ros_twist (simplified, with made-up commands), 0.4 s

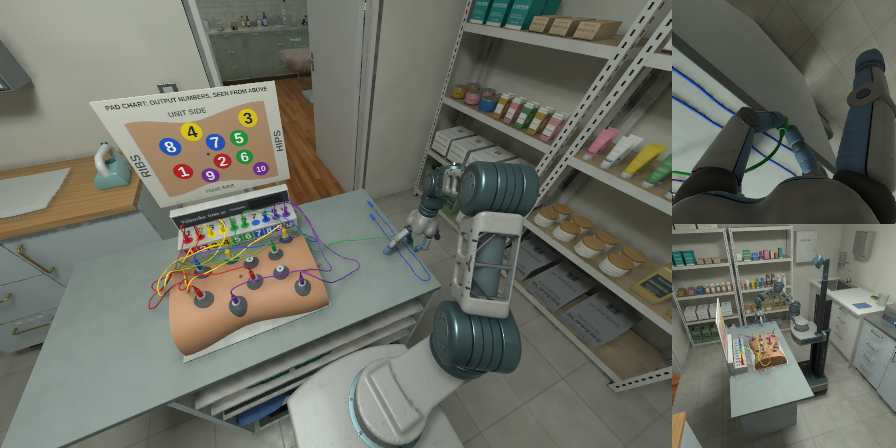R 436 -341 882, 0 9 -100, -100 0 0, 7, tips 0 -13 158, 113 0 147, 0 14 158, -111 0 148. Base. Camera 15 130 1566, 65 -27 -71, -38 -93 0

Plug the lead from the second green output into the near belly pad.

twist: {linear: {x: -0.001, y: -0.029, z: 0.019}, angular: {x: 0.00, y: 0.00, z: 0.00}}
gripper: {position: 0.000}
thumb: {thumb_x: 0.000, thumb_y: 0.042, thumb_z: -0.030}
index: {index_x: -0.010, index_y: 0.000, index_z: 0.007}
middle: {middle_x: 0.000, middle_y: -0.060, middle_z: -0.041}
ring: {ring_x: 0.013, ring_y: 0.000, ring_z: 0.010}
cmd_vel: {linear: {x: 0.000, y: 0.000}, angular: {z: 0.005}}
